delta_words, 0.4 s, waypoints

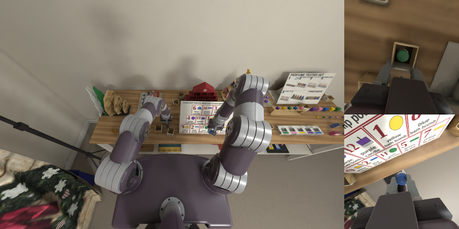R 288 771 358, 0 100 0, 97 0 -25, 28. L -51 907 512, 1 99 17, 100 -1 -1, 52. Base. Head 0 57. Camera 937, 0 84 54, 100 0 0

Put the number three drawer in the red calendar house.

R right 0 tipaway 0 close 28 L right 1 up 25 tipleft 1 close 10 B500500500
